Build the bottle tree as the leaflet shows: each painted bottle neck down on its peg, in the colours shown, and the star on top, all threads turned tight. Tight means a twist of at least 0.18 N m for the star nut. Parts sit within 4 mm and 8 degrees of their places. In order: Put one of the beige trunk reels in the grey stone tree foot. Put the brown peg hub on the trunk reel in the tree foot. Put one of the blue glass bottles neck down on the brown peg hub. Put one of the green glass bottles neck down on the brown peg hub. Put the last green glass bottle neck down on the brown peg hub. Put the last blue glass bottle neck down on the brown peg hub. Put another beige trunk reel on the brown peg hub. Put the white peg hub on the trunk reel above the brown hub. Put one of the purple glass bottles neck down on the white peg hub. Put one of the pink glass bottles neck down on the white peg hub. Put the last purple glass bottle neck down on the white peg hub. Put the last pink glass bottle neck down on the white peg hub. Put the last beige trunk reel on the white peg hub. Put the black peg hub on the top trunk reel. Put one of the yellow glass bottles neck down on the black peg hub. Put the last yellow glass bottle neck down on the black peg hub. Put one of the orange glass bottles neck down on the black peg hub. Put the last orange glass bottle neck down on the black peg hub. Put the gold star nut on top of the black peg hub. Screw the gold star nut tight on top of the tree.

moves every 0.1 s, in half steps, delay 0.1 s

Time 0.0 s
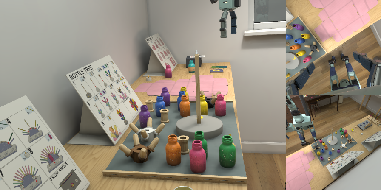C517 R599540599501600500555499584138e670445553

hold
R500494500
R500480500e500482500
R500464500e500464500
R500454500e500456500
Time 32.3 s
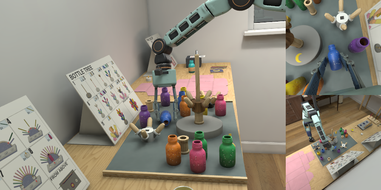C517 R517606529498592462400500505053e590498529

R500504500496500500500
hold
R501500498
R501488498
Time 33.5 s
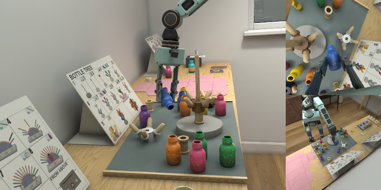C517 R516580514483598496411483457043e600467508

R501440431565442515500
R504448435568446510500
R504452438570448507500
R509458438575450503500e556520350
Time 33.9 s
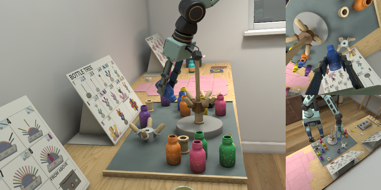C517 R517567500467589531440506420043e611457481

R514464441577454499500e556540354
R520482454568464498500e549548378
R527502474553474497500e539548407
R526518495533486496500
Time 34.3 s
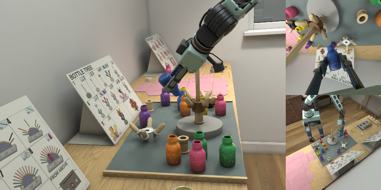C517 R520562489454566559467548419043e623463453

R522524506513496498500
R512518507503500499500
R505508503
hold
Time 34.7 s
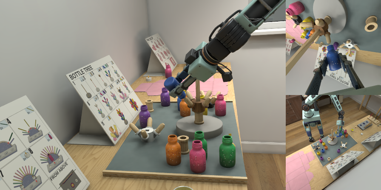C517 R524565489452561563471557423043e627468444

hold
hold
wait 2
R505504503
R512510507497502501500
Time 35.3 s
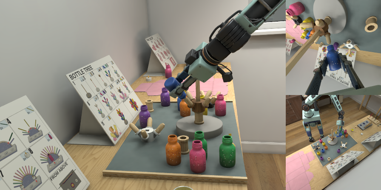C517 R524566489452561563471557423043e627468444

R515516509
R515520509500500500500
R519526511
R521528512
